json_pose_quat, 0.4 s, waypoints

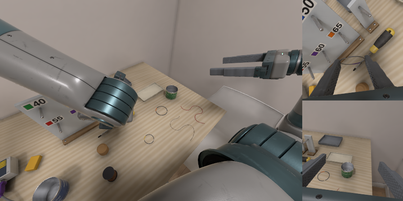R 342 -460 1067, 86 32 -40, 32 -95 -7, 128. L 421 2 934, 58 18 -80, -28 -87 -40, 59. Camera 123 -41 1287, 60 -32 -73, -47 -88 0
{"right": {"position": [0.342, -0.460, 1.067], "rotation": [0.116, -0.828, -0.118, -0.536], "gripper": 0.128}, "left": {"position": [0.421, 0.002, 0.934], "rotation": [0.155, -0.927, 0.197, -0.278], "gripper": 0.059}}

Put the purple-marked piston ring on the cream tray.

{"right": {"rotation": [0.117, -0.827, -0.119, -0.536]}, "left": {"position": [0.452, -0.089, 0.942], "rotation": [0.211, -0.782, 0.542, -0.224], "gripper": 0.056}}
